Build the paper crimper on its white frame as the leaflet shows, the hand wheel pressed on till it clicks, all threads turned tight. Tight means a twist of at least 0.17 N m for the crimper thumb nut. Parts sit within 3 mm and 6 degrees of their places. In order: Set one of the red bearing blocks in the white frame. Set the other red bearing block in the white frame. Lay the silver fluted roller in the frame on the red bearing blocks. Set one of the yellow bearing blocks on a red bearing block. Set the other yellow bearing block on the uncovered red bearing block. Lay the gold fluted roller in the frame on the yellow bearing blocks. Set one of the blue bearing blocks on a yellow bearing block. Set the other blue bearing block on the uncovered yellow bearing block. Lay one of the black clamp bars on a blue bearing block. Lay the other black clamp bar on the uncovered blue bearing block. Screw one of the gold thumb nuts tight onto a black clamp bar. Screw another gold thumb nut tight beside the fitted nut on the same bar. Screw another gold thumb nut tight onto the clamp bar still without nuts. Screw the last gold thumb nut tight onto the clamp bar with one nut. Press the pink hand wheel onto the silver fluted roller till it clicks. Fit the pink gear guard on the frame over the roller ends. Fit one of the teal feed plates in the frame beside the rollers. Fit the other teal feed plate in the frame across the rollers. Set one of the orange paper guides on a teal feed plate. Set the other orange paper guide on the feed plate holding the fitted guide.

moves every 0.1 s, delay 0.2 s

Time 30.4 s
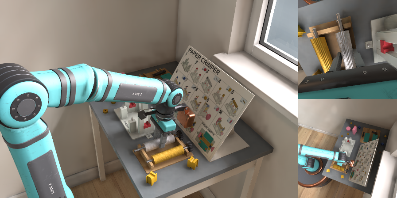C537 R510722472487599493455500589035

R490433517500468500500
R485433525500458500500
R481439534500449500500
R477446541500445501500
R473458549500443501500
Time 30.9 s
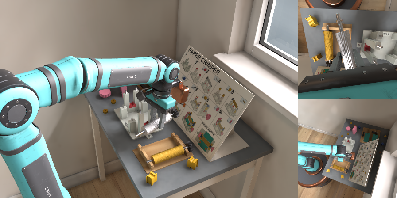C537 R506695479492599489422501563035

R470471554500444501500
R470491554500450501500
R473508549500458501500
R479523539501467501500
R484532529501475500500
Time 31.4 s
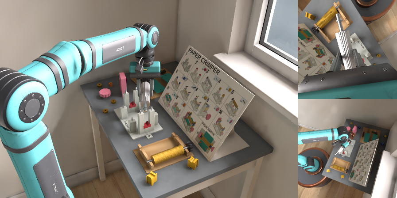C537 R495681499502599485400500491035

R490531516501484500500
R496526506
R499514500
R500506499
hold
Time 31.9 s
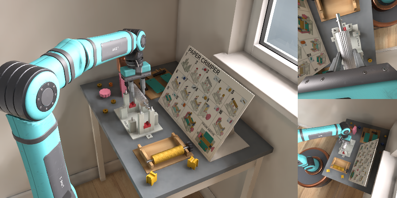C537 R489693511506599487410500456035

hold
hold
R500508499500499500500
R500520499
R500533499
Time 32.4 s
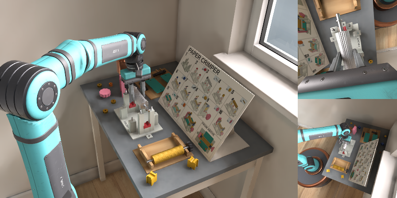C537 R489695511506599487410500456035

R500539499
R500533499500500500500
R499524499
R499516498
R499513499
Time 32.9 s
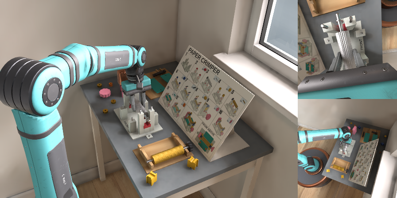C537 R489711511506599487411500455035

R500511499
R500510499
R500506499
hold
hold
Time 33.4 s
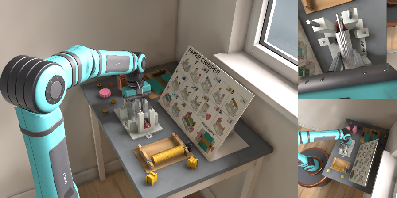C537 R489716511506599487411500455035

R500500499500500500510
R500500499500500500507
hold
hold
R500496499
R500487499
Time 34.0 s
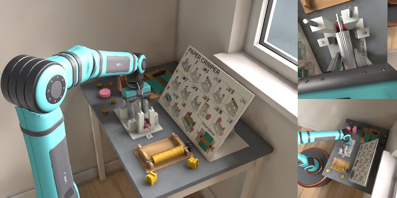C537 R489717511506599487411500455042

R500474498
R501456491
R503443480
R506443461500501500500
R509453444500503500500
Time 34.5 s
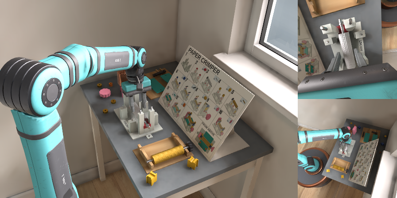C537 R489707510506599487411500455042

R512469431501510500500
R512482425502519501500
R512494422503528501500
R512501421504535501500
R512508423504538500500
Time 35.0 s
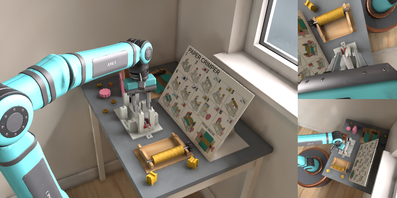C537 R494690483504599489405500469042

R512513425504539499500
R511520429504538499500
R511525432504537498500
R510533438504534498500
R509540445503530498500
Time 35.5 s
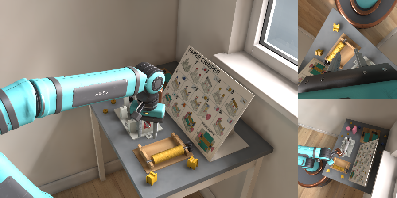C537 R499695450498600496403499526042

R507540460502522498500
R504533476500514498500
R502521489499507499500
hold
hold
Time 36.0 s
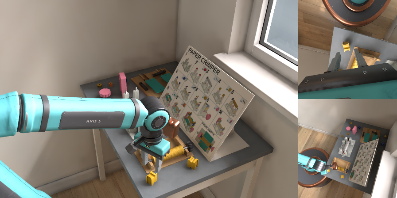C537 R503711432500600500419499559042

hold
R499505499500500499494
R499510499
R499518499
R499522499
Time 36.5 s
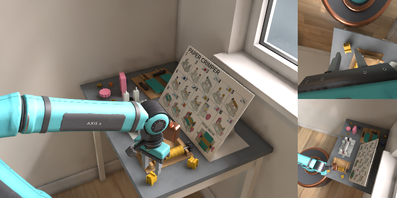C537 R503713431500600500420500560036

R499520500501501500500
R499514500
R500507500
hold
R500500499
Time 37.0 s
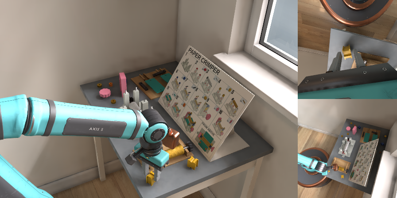C537 R502721431500600500420500561036

hold
hold
R499499500500500500464
hold
hold
hold
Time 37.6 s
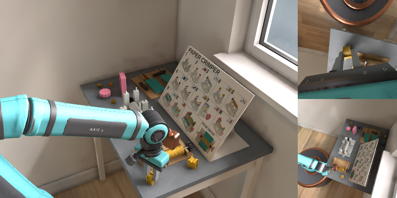C537 R503722431500600500420500561022

R500494500
R500485500
R499469506500502500500
R498454518500505500500
R496445533500509500500
R496446546500512500500
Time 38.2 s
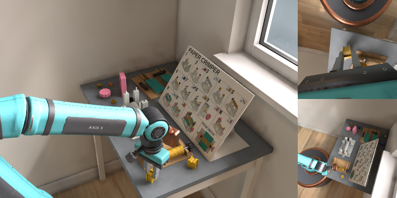C537 R503717432500600500421500561023

R495452556500514500500
R494459562501515500500
R494465566501515501500
R493470569501515501500
R493475571501515501500
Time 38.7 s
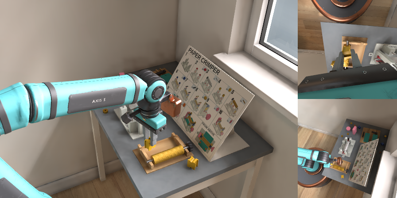C537 R501695452501600499433501574023

R493480573501514500500
R494489569501512500500
R494500560501510500500
R495511543501507500500
R497517523
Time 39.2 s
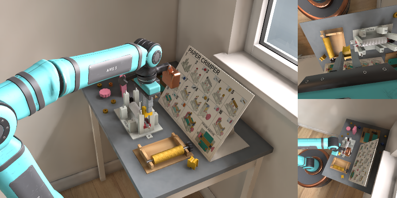C537 R498685483501600500451501587023

R499515509
R500509501
hold
hold
hold
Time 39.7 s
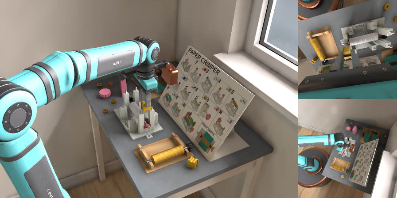C537 R497690495501600501456500590023

R499502499
R499506499499500500500
R499508499
R500510499
R500516499
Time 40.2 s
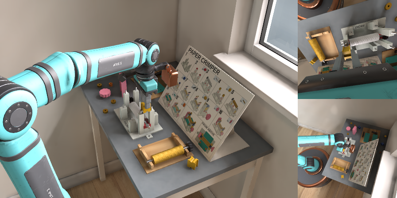C537 R497692494501600500456500590023

R500525499
R500532499
R500533500
R499526499
R499517499
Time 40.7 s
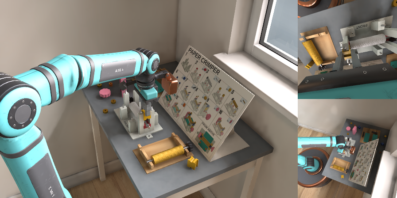C537 R497703494501600500456501590023

hold
hold
hold
R500500500500500500513
hold
hold
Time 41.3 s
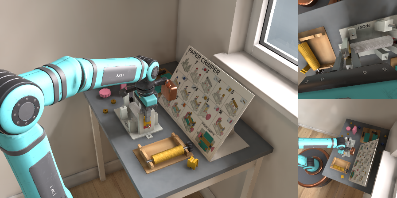C537 R497709494501600500456501590023

hold
R499493499
R499483499
R501465497500503500500
R504447494500507500500
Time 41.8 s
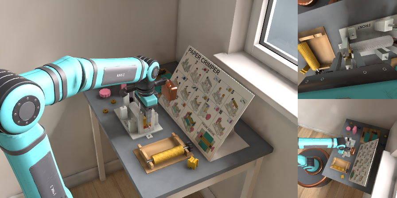C537 R497708495501600500456501590036

R514441484500514500500
R528450469500521500500
R541470456500527501500
R549491448500532501500
R551508446500535500500
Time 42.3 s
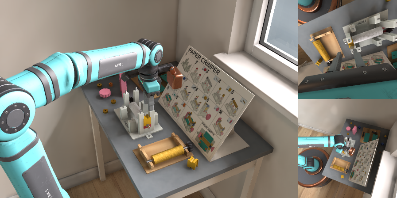C537 R502689490501600500470500595036

R551521445500537499500
R549529447499536499500
R547536448499535500500
R544541452499532500500
R539545457499528499500
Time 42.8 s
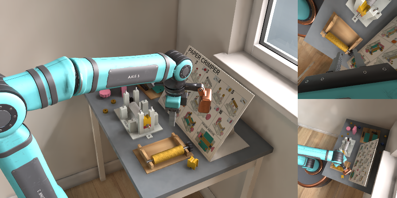C537 R526693464499600501527500596036

R529542467499521499500
R518534479499513499500
R509522490499507499500
R503511496
hold
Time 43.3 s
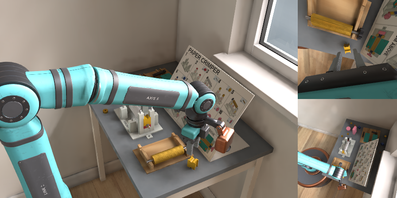C537 R540710450499600500558500582036

R499500499500500500500
hold
hold
R499504500
R499509500
R499517500
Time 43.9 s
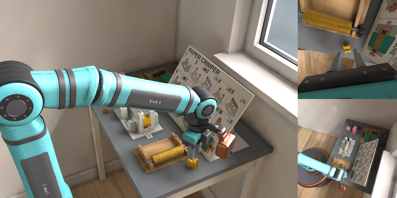C537 R541713449499600500560500580036

R499521499
R499520499
R499514499
R499507500
hold
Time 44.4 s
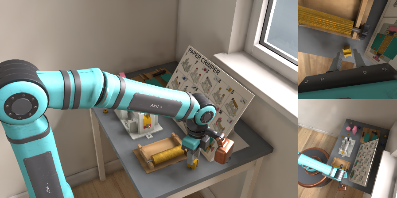C537 R540720449499600500560501580036

hold
hold
R499499500500500499464
hold
hold
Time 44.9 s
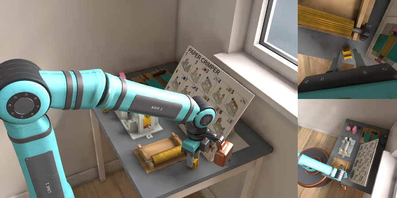C537 R540722449500600500560500580036

hold
R499497499
R499489500
R498478501500498500500
R493462509500495500500
R485449519500490500500
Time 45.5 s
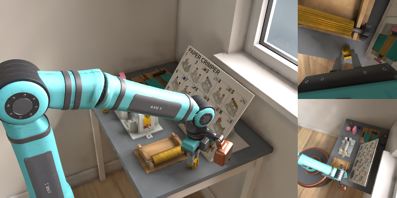C537 R540720449500600500559500580022

R476446531500486500500
R469449540501483500500
R465457546501481501500
R462462550501479501500
R460467552500478501500
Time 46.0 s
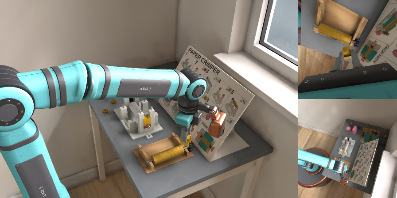C537 R530698463501600500541500591022

R458471554500477501500
R457474555500476501500
R457477556501476501500
R456481557501476501500
R456484557501476501500
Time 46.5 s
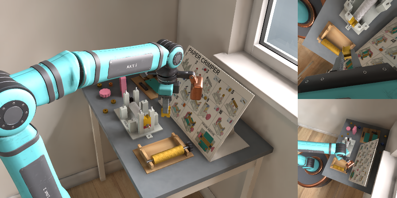C537 R514686484500600499510501599022

R455487558501477501500
R455490558501478501500
R455495558501480500500
R456503557500482501500
R462514551500485501500
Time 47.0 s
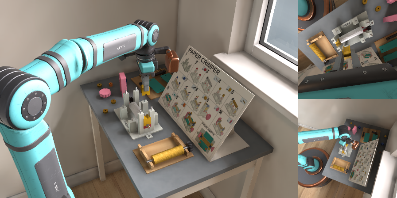C537 R495680509500600499475501597022

R469525541500488501500
R481527525501492500500
R490523511
R498514502
hold
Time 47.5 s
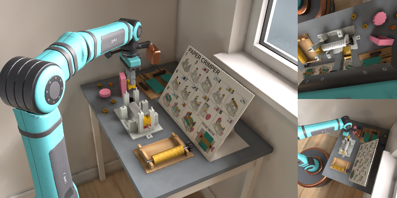C537 R481688528500600499456501590022

hold
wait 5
R500498498
hold
hold
hold
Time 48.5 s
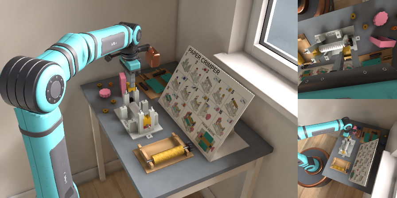C537 R481691528500600499456501590022

R500502499
R500506499
R500508499
R500509499
R500515499
R500524499
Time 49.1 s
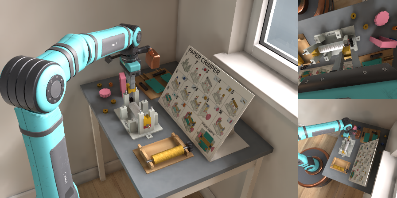C537 R481693528500600499456501590022

R500532499
R500533499
R500527499
R500517499
hold
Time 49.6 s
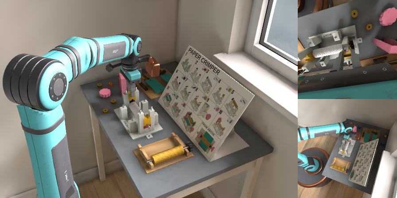C537 R481704528500600499456501590022

R500501499
hold
hold
R500499499500500500526
hold
hold
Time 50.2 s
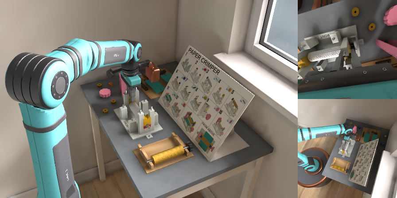C537 R481709528500600500456500590022

hold
R499493498
R499484498
R501469496
R504455491
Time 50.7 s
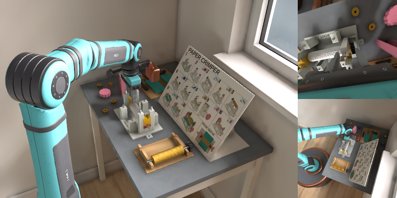C537 R481709528500600499456501590048

R512452477
R521460458
R530475442
R534487434
R535496431
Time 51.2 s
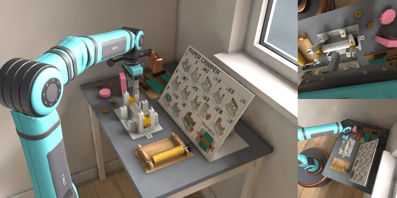C537 R484692521500600500456500590048

R535503431500500500500
R534509431
R534513431
R534518432
R534522434
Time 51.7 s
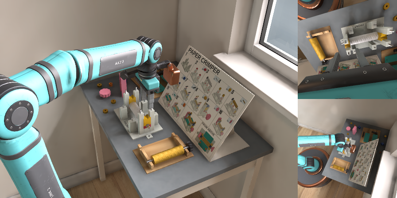C537 R500690492499600500456499590048

R532528438
R528534445
R521534457
R513530473
R506520487
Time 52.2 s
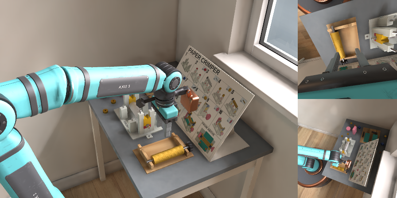C537 R514701464499600501456499590048

R501511495
hold
hold
hold
hold
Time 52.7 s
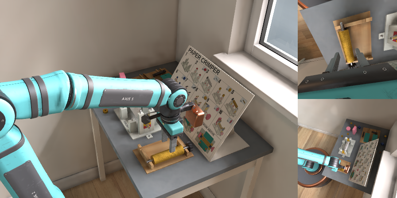C537 R518710457499600500456500590048

hold
hold
R499499500
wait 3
R499506500
R499514500
R499524499
R499529499500499499500
R499527499
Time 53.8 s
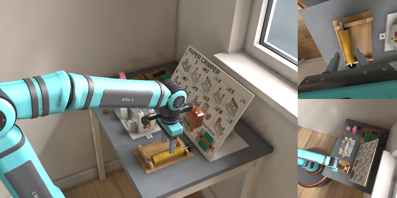C537 R518712457499600500456500590048

R499520500
R500510500
hold
hold
hold
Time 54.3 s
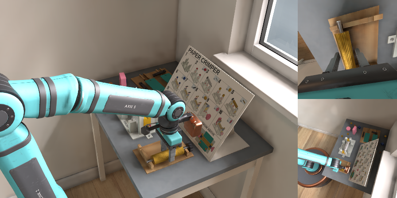C537 R518722457500600500455500589048

R499499500501500500460
R499499500500500500460
R499499499500500500460
R499499499500500500490
R499497499500500500490
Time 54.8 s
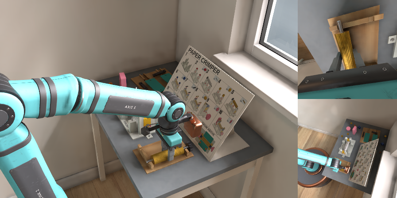C537 R517723457500600500455500589035

R500488500500500500490
R499475501500499500500
R497454505500491500500
R493438511500481500500
R487433524500469500500
R480438537500460500500
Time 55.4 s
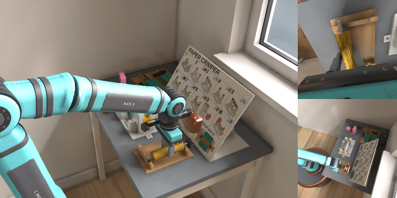C537 R517715457500600500453500588035

R473450551500452500500
R468461559500447501500
R465473565500445501500
R464482567501446501500
R466490562501452501500
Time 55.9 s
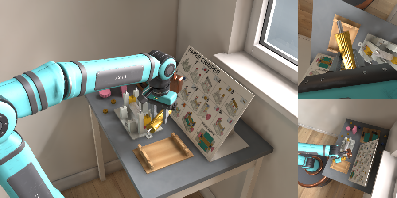C537 R508690475501600499410501544035

R470497555501460501500
R477501543501471501500
R482504533500479501500
R486505525500485500500
R488508521500488500500
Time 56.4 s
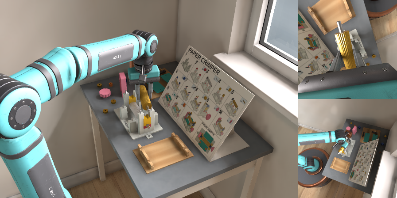C537 R494686500500600500403500476035

R490511518501490500500
R492515515501491500500
R495517509
R497516503
R499510500
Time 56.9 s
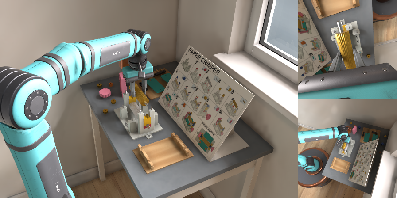C537 R489691510500600500409500458035

hold
hold
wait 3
R500498498
hold
hold
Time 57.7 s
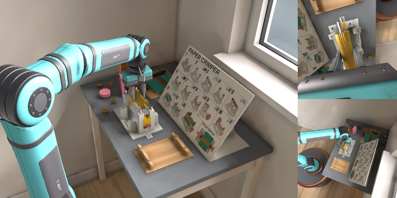C537 R489696512500600500410500456035

R500498499
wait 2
R500499499501500501500
R500501499503500502500
R500508499
R500515499502500501500
R499517499
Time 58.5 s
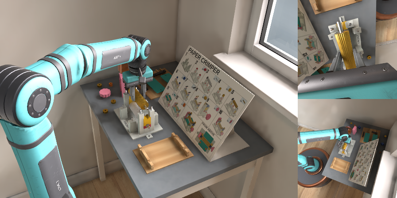C537 R489696511499600502410500456035

R499514500
R499512499
R500512499
R500511499
R500509499
